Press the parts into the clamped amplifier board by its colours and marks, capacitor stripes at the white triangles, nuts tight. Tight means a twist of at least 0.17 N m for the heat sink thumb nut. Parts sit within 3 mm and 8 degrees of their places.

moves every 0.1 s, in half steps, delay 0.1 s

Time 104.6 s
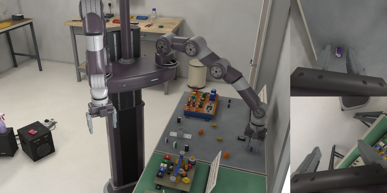C528 R453674504500600501591500540094e449550525 L634730534500600500418500557041e590629566

hold
hold
L498494501
L498486501
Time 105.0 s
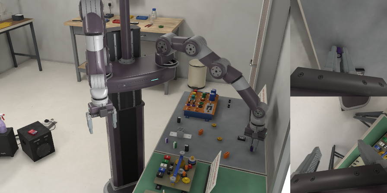C528 R453674504500600501591500540094e449550525 L634730534501600500418501557014e590629566

L497476502
L496456505
L494440509500504500500
L487430520501514502500
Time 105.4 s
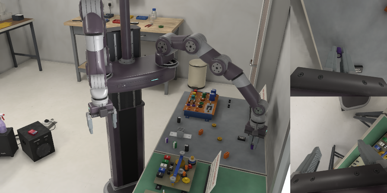C528 R453674504500600501591500540094e449550525 L634723534501600499418501557014e590619566

L476430537501524502500
L464442559501538502500
L453458575501550502500
L447476584501558502500
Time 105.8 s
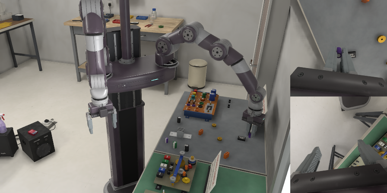C528 R453674504500600501591500540094e449550525 L629710543501600499433501575014e588600572

L444490591501562502500
L445496592501564502500
L444498591503564501500
L443500592503564501500
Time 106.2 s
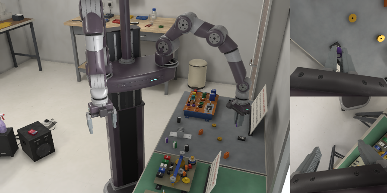C528 R453674504500600501591500540094e450550525 L618708563501600499474502597014e584590582

L443500592501564502500
L444498593501564502500
L444498593503562501500
L443500592503562501500
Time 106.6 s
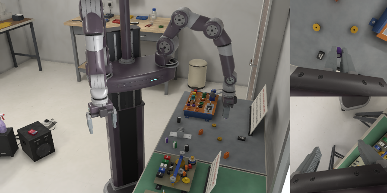C528 R453674504500600501591500540094e450550525 L606708583501600499522501597014e582584593

L444500591503564501500
L445498592503564501500
L444498593501564502500
L444500593501564502500e486494571
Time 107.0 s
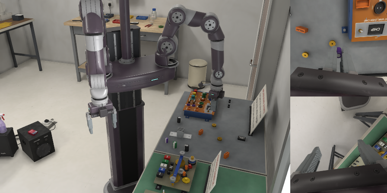C528 R453674504500600501591500540094e450550525 L595708603500600500565500576014e580581606

L444502593503564501500e476500573
Re499500498 L444508591501564502500e458508572
L449516590503562501500
L454528580503554501500
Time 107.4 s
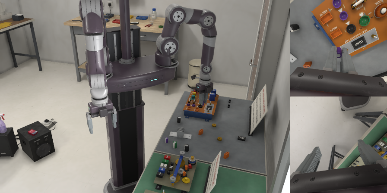C528 R453674504500600501591500540094e450550525 L583709622500600499593500537014e574583623

L462534567503544501500
L474528548503530501500
L485516529503518501500
L494506513503510501500
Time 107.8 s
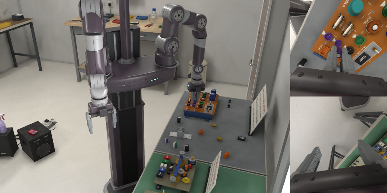C528 R453674504500600501591500540094e450550525 L576716635500600500600500509014e568589631

hold
L500498500500500500500
hold
L498500501
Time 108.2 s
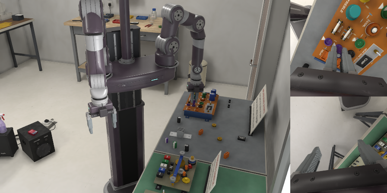C528 R453674504500600501591500540094e450550525 L576716635500600501600500506014e567589631

hold
L500506500
L501512497500498500500
L499512498
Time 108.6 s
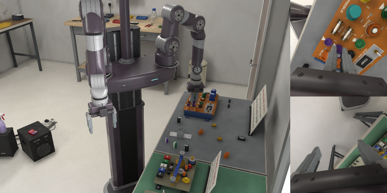C528 R453674504500600501591500540094e450550525 L576718636500600501600500507014e568591631

L500510500
L498508501
L500508500
L498512501
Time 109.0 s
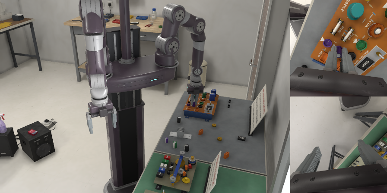C528 R453674504500600501591500540094e450550525 L576720635500600500600500507014e568593631

L499514503
L501514502
L501518502
hold
